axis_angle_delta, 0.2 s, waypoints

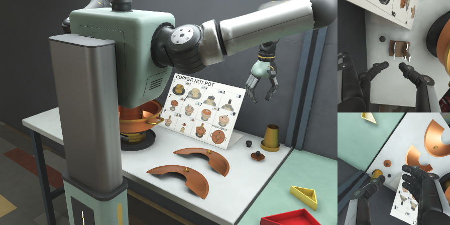R 461 -325 325, 1 0 -100, -69 73 0, 38, tips 0 -29 145, 23 27 146, 0 27 146, -23 27 147. L 601 335 201, 0 -1 -100, -100 -7 0, 22, tips 0 21 144, 23 -98 133, 0 -19 147, -23 -102 129. Base. Camera -648 -708 748, 73 55 -40, 60 -80 1

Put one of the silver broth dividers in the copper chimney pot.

right position: 0.0 0.0 0.0; gripper: 3.7; thumb: 0.0 0.0 0.0; index: 0.0 -0.1 0.0; middle: 0.0 0.0 0.0; ring: 0.0 0.0 0.0
left position: 0.2 0.2 -1.9; rotation: 0.17 -0.60 0.78 0.7; gripper: 2.2; thumb: 0.0 0.0 0.0; index: 0.0 -0.5 -0.5; middle: 0.0 0.0 0.0; ring: 0.0 -0.1 0.0
base: 0.0 0.0 0.0
